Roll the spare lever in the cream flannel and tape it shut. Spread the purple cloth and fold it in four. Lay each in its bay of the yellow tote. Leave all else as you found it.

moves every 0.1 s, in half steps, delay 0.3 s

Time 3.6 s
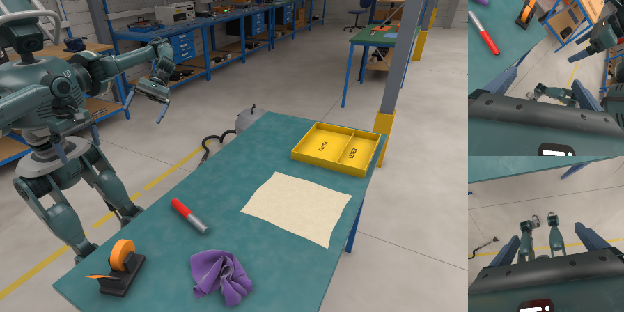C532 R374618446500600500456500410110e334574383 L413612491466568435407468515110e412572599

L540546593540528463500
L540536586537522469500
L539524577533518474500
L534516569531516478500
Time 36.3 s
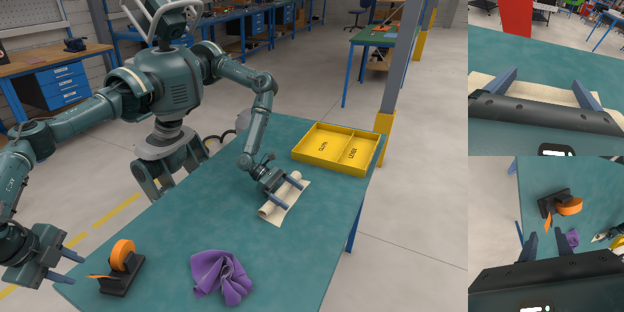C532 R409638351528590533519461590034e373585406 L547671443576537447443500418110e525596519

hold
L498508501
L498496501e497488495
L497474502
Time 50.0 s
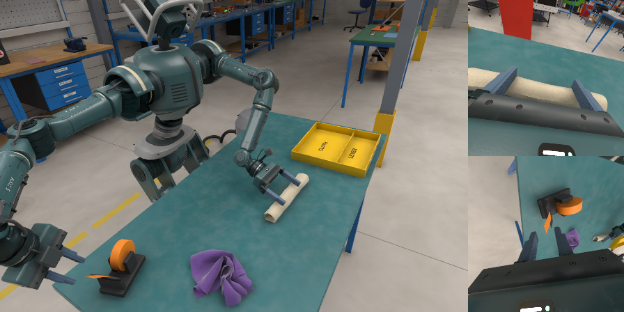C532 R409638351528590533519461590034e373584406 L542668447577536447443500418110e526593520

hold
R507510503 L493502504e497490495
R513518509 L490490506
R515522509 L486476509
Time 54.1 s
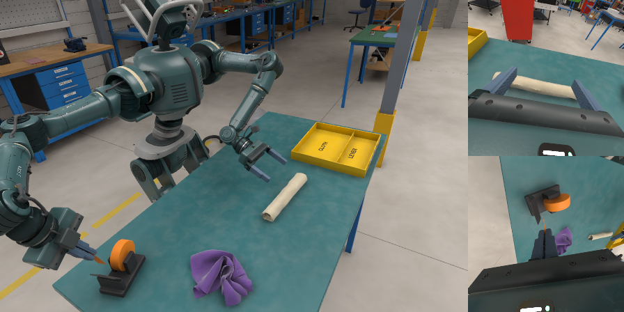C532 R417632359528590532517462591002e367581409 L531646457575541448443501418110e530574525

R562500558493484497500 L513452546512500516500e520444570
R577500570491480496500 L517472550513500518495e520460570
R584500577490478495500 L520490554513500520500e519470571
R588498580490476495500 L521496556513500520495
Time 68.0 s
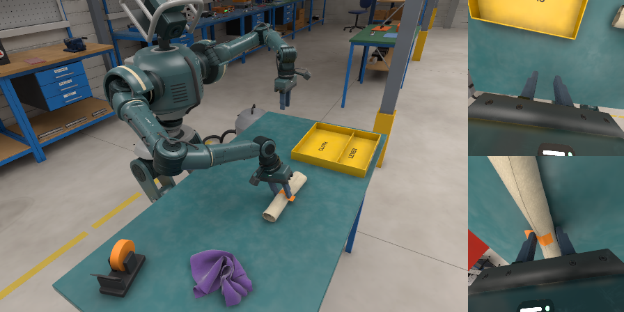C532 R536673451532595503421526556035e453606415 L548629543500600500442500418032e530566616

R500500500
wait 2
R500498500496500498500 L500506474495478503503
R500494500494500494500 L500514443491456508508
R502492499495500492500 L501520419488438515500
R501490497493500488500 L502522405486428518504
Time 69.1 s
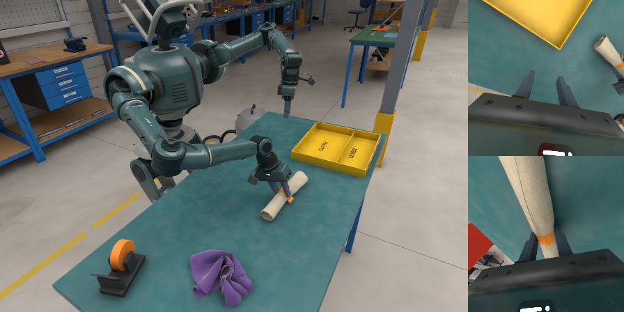C532 R536671451539592497423535554033e451606414 L548633525491599488489488401044e538564602

R500492500488500484500 L509546390492438529500
R500496500488498481500 L509550390492444529503
R501498502488498481500 L509552390494448528500
R500496500488500484490 L508552396495452527500
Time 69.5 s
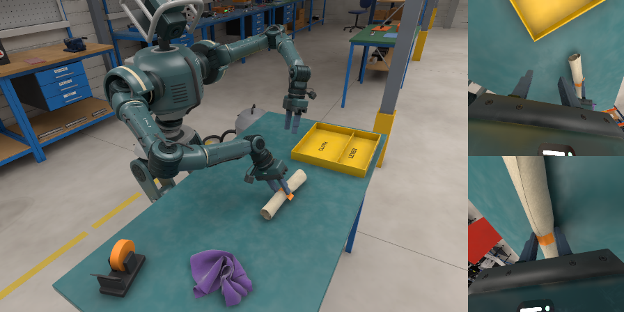C532 R536669451549586490428547551032e449607413 L549641502481595475542485411051e544567584

R500496500490500488500 L503552411496462524500
R500498500493500488500 L498552428497472518500
L494546449497482511500
R499498498498500497500 L493538469498492504503
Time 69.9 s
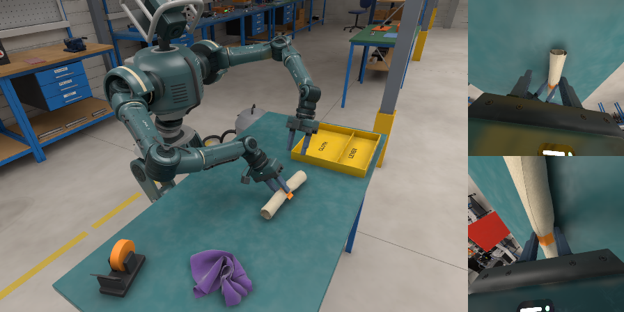C532 R536669451560578483435560546031e447609413 L550652479473589464574495433054e546577565

R500498500 L494520487
L498508497500500500500
hold
R500498500
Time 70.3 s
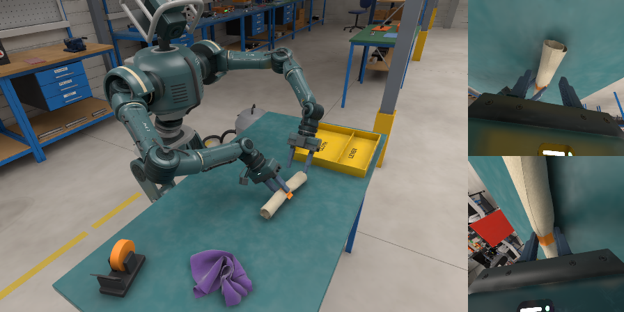C532 R536669451563575481438564544031e447610413 L549662470471587460581500442057e545584558

hold
hold
L496516493
L489534483
L486544478
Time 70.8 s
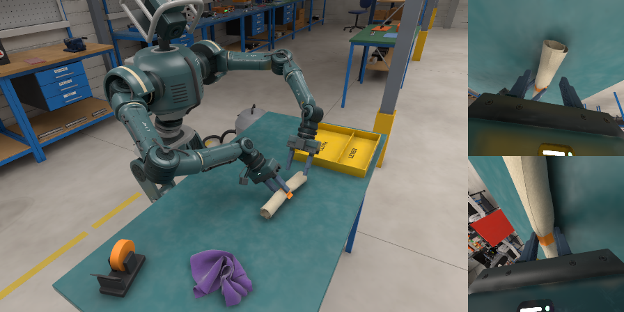C532 R536669451563575481437564544031e447610413 L549662469471587460581500442057e545584558

L489542479
L494526490
hold
hold
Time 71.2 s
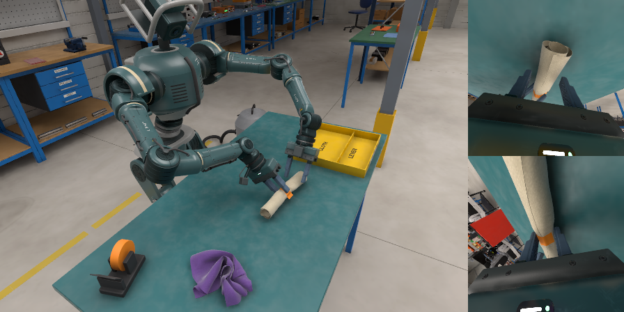C532 R536669451563575481437564544031e447610413 L547670465471587460581500442057e544589553

L500498500500500500465
hold
hold
L500500500
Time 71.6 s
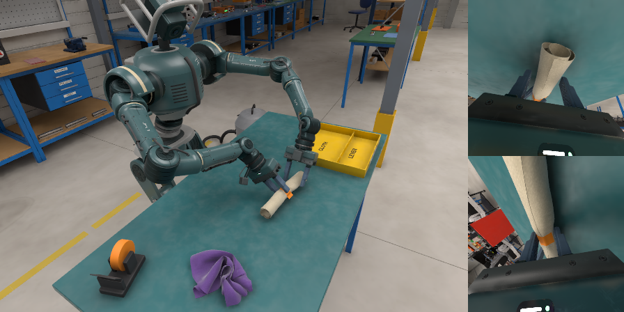C532 R536669451563575481437564544031e447610413 L546671465471587460581500442055e544590552

hold
hold
R500500500500502500510
hold
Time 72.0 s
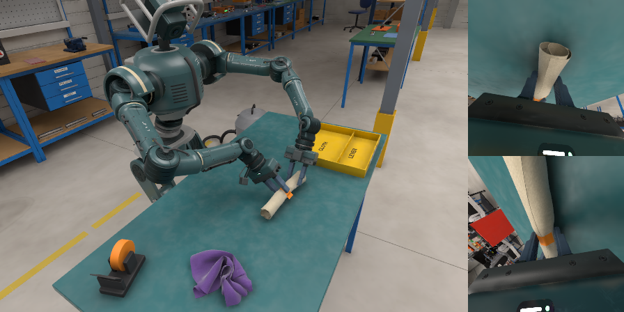C532 R536669451563575481437564544031e447610413 L546671465471587460581500442032e544590552

R498500501500500500505
hold
R498500501501500502500 L500500500499500498500
R498500501504500507500e510486501 L500500500497500495500
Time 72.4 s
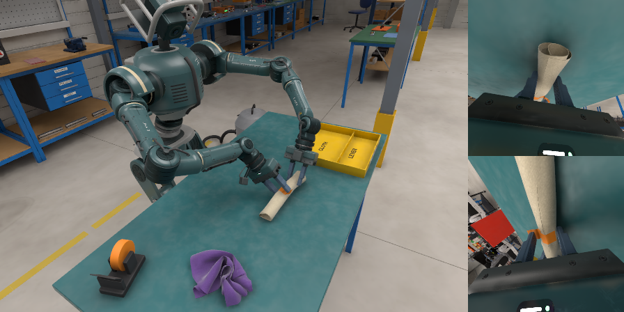C532 R536669451563575480438564545042e447610413 L546671465471587460581500442031e544590552

R498500501509500514500e509484499 L502498499492500491500
R500502500513500520500 L502498499490500488500
R500504500517502523500 L502498499489500486500
R500502500519500526500 L502498499488500484500
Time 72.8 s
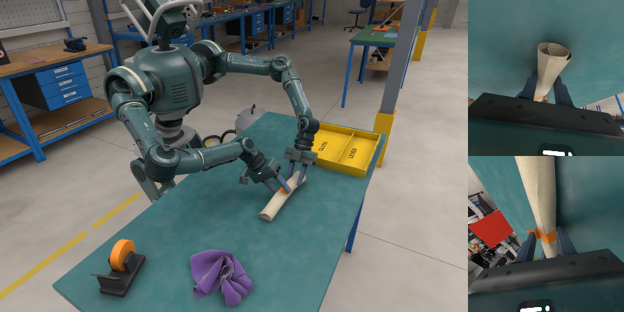C532 R536669451559579483434560546042e448608413 L546671465474587457581496442031e544589553

R498502501520500528500 L503498501488500481500
R500502500520500528500 L503498498487500482500
R497504499519500526500 L501498497487500482500
R498502501519500526500 L502498499487500482500
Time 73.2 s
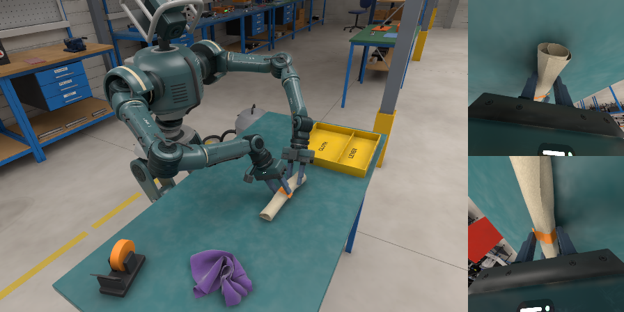C532 R536669451543590494425539553042e451605414 L547671465485585450580481443031e545585556

R498502501518500524500 L502496499487500482500
R498504501516500521500 L501498497490500485500e494468480
R498504501512502516495 L501498497491500489500
R500502500506502510500
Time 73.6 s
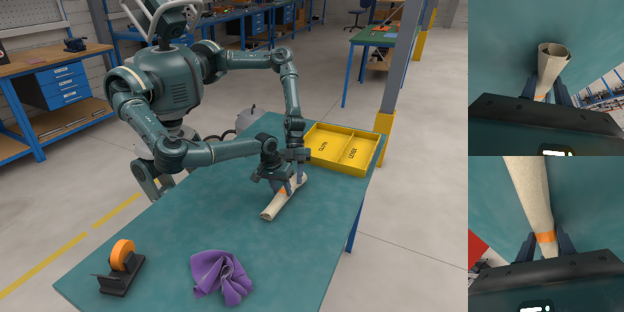C532 R536670451525597507420517557042e455604416 L547671465496581442576465445031e545580556

hold
R500502500 L503496498
hold
R500502500500500500490
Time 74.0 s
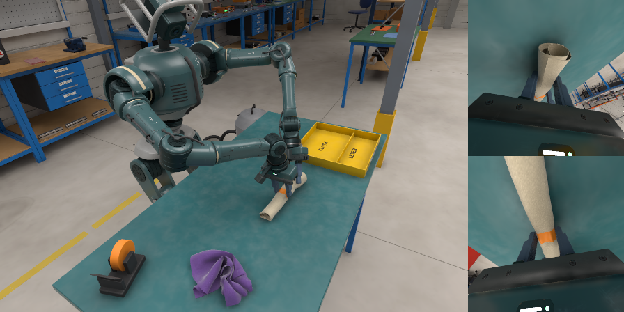C532 R536670451518598512419507558037e457604418 L547671465499579439574459446031e544576553

R498502501501500502490
R499504503501500502490
hold
hold
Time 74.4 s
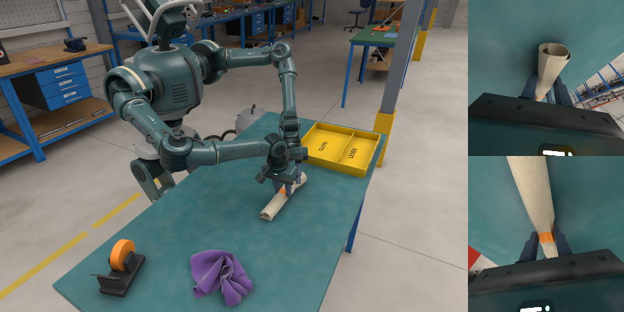C532 R536670451518598512419507558032e457604418 L547671465499580439574460446031e544576553

hold
R497506502500498500504
R497504502500498500514
R498502501
L503500501501498502500
R500506500 L503504501506498510500
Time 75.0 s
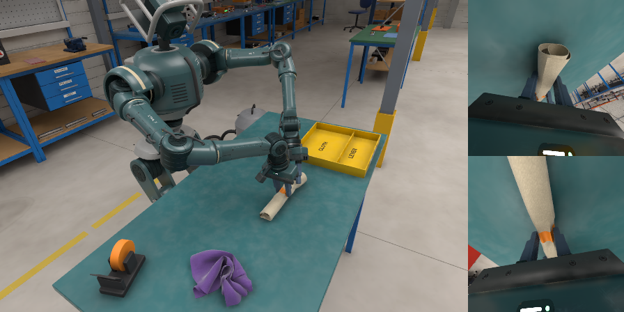C532 R536670451517598512419507558038e457604418 L547671464499579439574459446031e544576553

R500516500502500499500 L501508502513498520500
R498524501 L501512502517498527500
R497524499 L500508500516498525500
R497516499501500502500 L499504498511498517500
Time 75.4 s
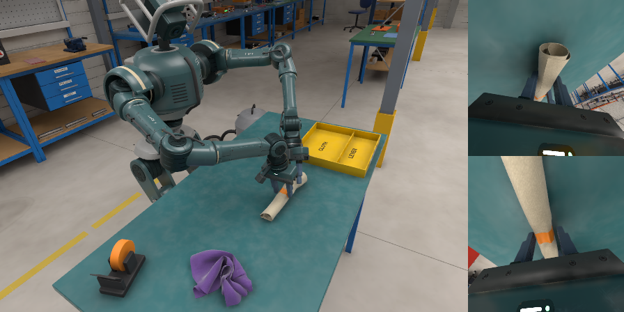C532 R536671451518598512419507558044e457605418 L547671464496581442576465446031e545583557

hold
L500500500
R499502503501500502479
hold
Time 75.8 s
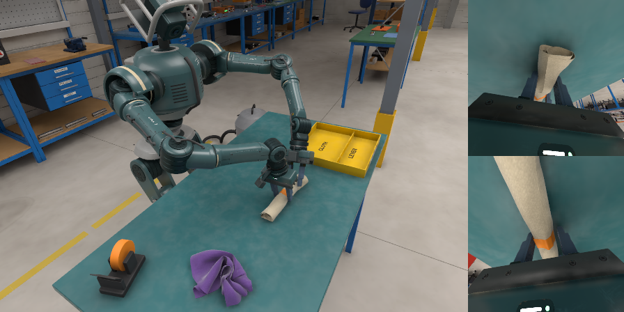C532 R536674451518598513419507558044e457606419 L547673464483585450581483443031e545589556

hold
hold
hold
hold
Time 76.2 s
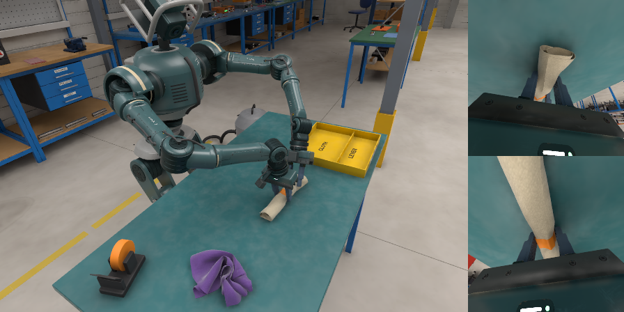C532 R536674451518598513419507558032e457606419 L546673465482585451580483443031e545589556

L500500500500500500500
hold
hold
hold
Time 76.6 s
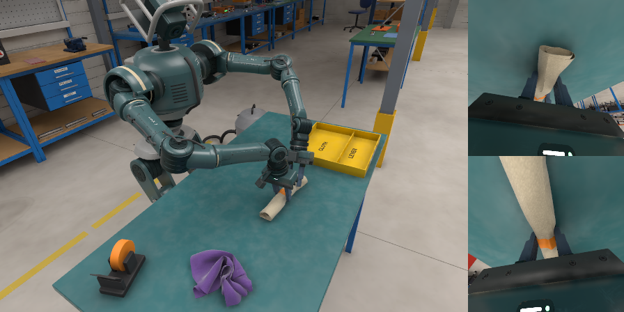C532 R536674451518598513419507558032e457606419 L546673465482585451580484442031e545589556

L500500500500500500500
hold
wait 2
L502500499499500498510
L502500499499500498505
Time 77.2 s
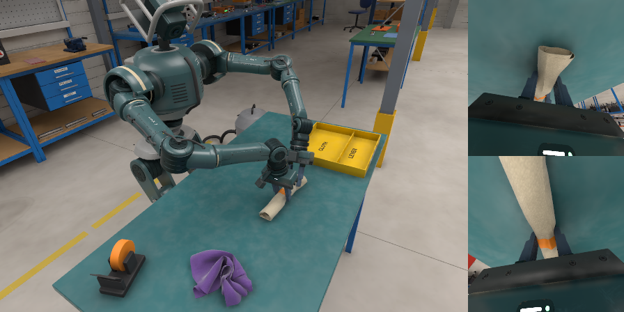C532 R536674451518598513419507558032e457606419 L546673465481585452580485442031e545589556

L500500500
hold
L500500500500500500514
hold
hold
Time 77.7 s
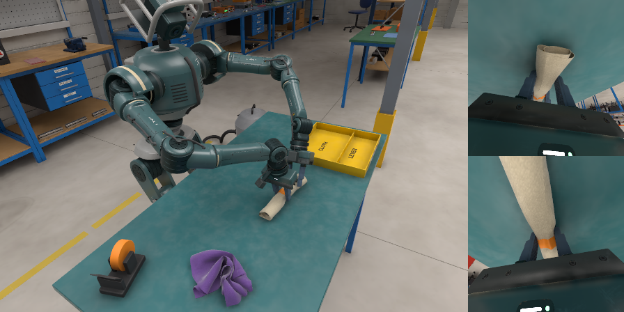C532 R536674451517598513419506558031e457606419 L546673465481585451580484442036e545589556

hold
L501496502
L506478510498496497500
L514458522497498495500
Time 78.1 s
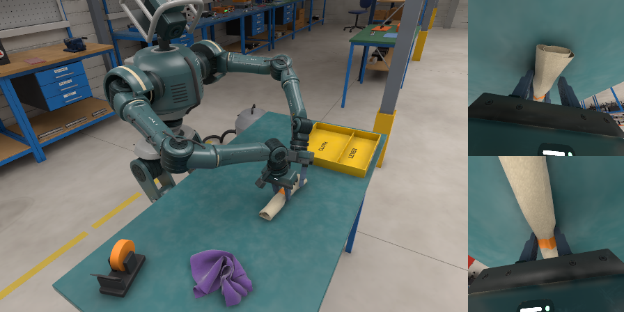C532 R536674451517598513419506558031e457606419 L546673465481585451580484442050e545589556

R498498501 L516442540500504493500
R498496504 L512436556504514491500
R496492509 L506436574508526483500
R497486514 L504438589511536476500
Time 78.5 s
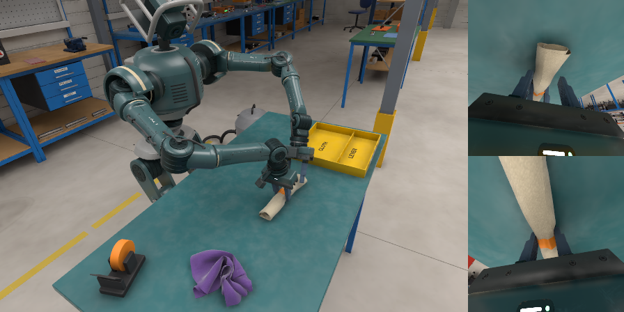C532 R536674451517598513419506558031e457606419 L548667468484585450580482443050e546582563

R495482515 L501440599514546473500
R495480518 L501442603517554471500
R494480520 L501442608520558471500
R494480528 L502444612521560473496
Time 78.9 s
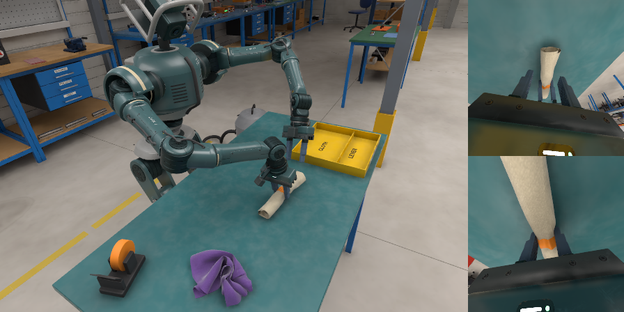C532 R535673454517598513419506558031e457605418 L550653485487590458563475426050e545571578

R487484543 L501450615520564476500
R479488565 L501458615518568477491e469482578
R472494586 L501462618519576478500e466494581
R468496600 L501466618522578482492e466518581
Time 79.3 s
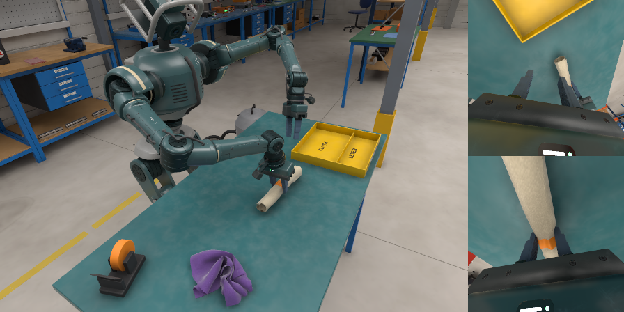C532 R533669459517598513419506558031e457604418 L550641508493597475521477405046e541564595

R468502603 L501472608520572487500
R471508596 L502478591518560491500
R474516580502500499500 L503484564513544494500
R480522562 L501490539510528496500
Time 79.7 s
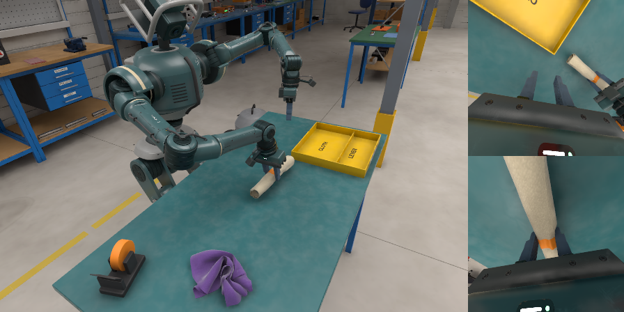C532 R527668478517598513419506558031e462606423 L550632533498600491465491407030e533566612

R488524541 L502496518
R494520520500498500509
R495512508
R498504501500500500513
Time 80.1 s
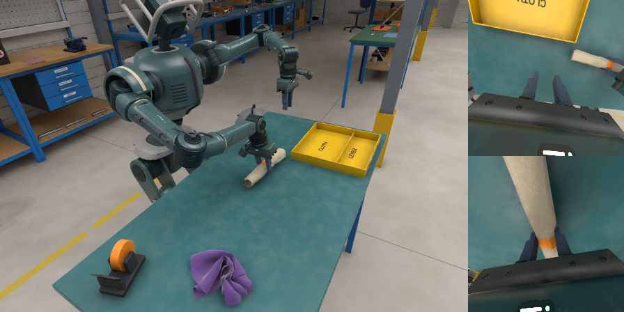C532 R522672494517597514419506558031e465609429 L551629545501600499439500421030e529568618

R500498500
hold
hold
R500500500500500500507
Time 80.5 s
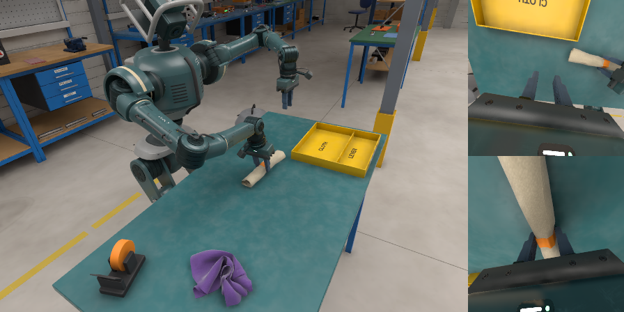C532 R521674496517597514418506558045e465610430 L551629546501600499439500421030e529568618

hold
hold
hold
R500492500
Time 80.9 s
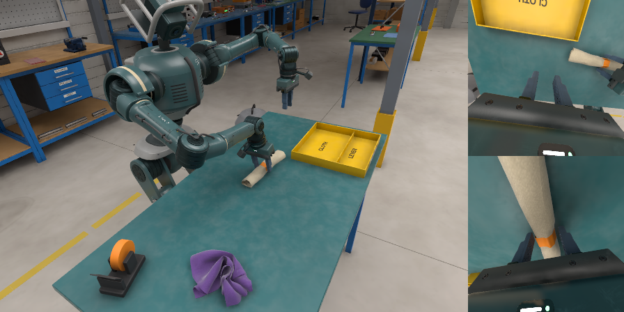C532 R522674496517597514419506558052e465610430 L551629546501600499439500420030e530568618

R500470500
R502448499
R502440499
R500444500
R498468501
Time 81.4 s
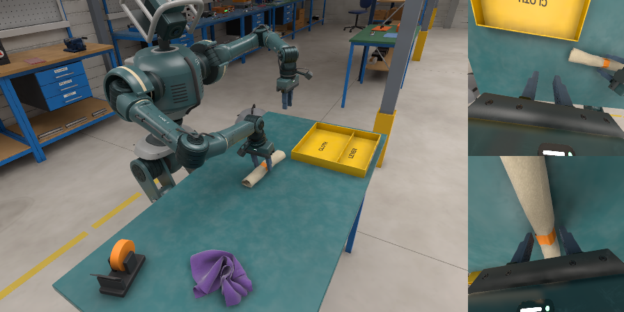C532 R522669496517597514418506558052e466607429 L551629545501600499439500420030e530568618

R500490500
hold
hold
R493488474499512503500 L495498492493506500500
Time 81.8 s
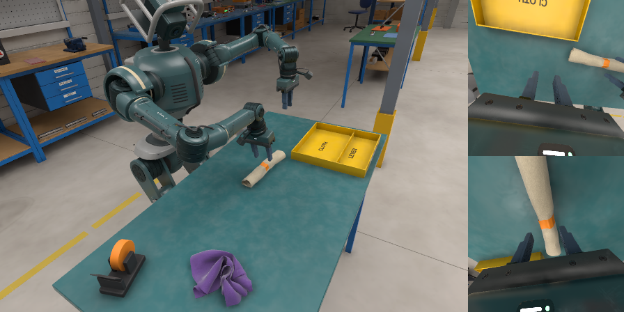C532 R521660496517597514418506558052e467604428 L551629546501600499439500420030e530568618

R485476446501524506497 L490496480485512498500
R479470421503532508500 L485494469479520497500
R475470404502538511495 L483492461472524496500
R472472395502542511500 L480490456467528492500
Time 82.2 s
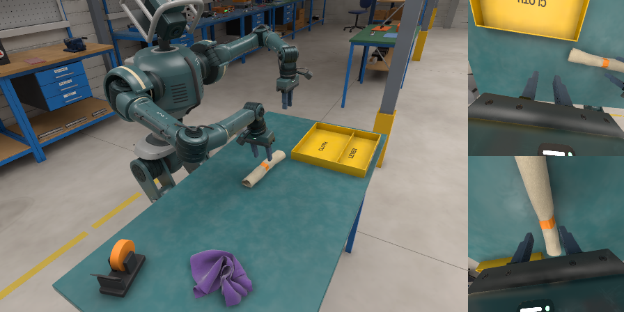C532 R521658492517598513422505562052e464602424 L550629544501600495437497422030e529569619

R470474389502546511496 L479490452463530490500
R469474387502548511500 L478490450462530488500
R470474389499546510496 L478490450462528488500
R470474389499546510500 L479488452463528486500
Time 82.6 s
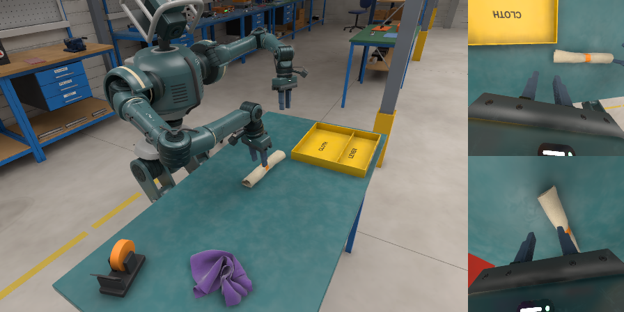C532 R515652471513599510443499582040e451599412 L546627536503596473423485438030e526573624

R469474387499546510496 L478490450463528483500
R470476389498546508500 L478490450464526480500
R469476387498546508496 L476490451463524478500
R469478390498546508500 L477492453463522478500
